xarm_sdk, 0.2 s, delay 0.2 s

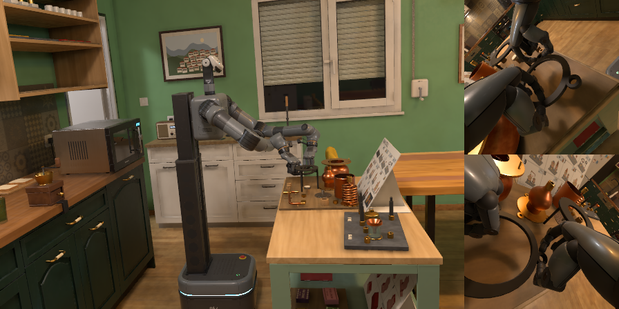R 511 -100 845, -1 0 -100, 68 -73 -1, 10, tips 16 28 108, 25 63 110, 6 45 64, -13 42 57. L 589 18 845, 0 0 -100, 23 97 0, 1, tips 16 -33 108, 25 -56 110, 6 -45 64, -13 -42 57. Base. Camera 541 -2477 1464, -15 97 -20, 99 14 -8
right.set_servo_cartesian([511.5, -100.0, 844.6, -179.5, 0.1, 43.1])
right.set_gripper_position(85)
right.move_thumb(16.4, 27.7, 107.6)
right.move_index(25.4, 62.8, 109.8)
right.move_middle(5.6, 44.9, 63.7)
right.move_ring(-13.5, 41.9, 56.9)
left.set_servo_cartesian([589.2, 18.3, 844.5, -179.9, 0.3, 166.5])
left.set_gripper_position(9)
left.move_thumb(16.4, -33.1, 107.6)
left.move_index(24.8, -56.3, 109.6)
left.move_middle(5.6, -45.0, 63.8)
left.move_ring(-13.5, -42.1, 57.1)
base.move(0.0, 0.0, 0.0)

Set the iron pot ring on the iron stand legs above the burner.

right.set_servo_cartesian([511.1, -100.6, 904.9, -179.6, 0.2, 43.1])
right.set_gripper_position(0)
right.move_thumb(19.0, 43.1, 101.1)
right.move_index(24.4, 47.0, 100.5)
right.move_middle(5.6, 45.0, 63.6)
right.move_ring(-13.2, 41.2, 57.3)
left.set_servo_cartesian([589.6, 18.6, 906.2, -179.9, 0.3, 166.6])
left.set_gripper_position(0)
left.move_thumb(20.0, -47.7, 100.1)
left.move_index(23.8, -40.6, 99.7)
left.move_middle(5.6, -45.1, 63.8)
left.move_ring(-13.2, -41.4, 57.5)
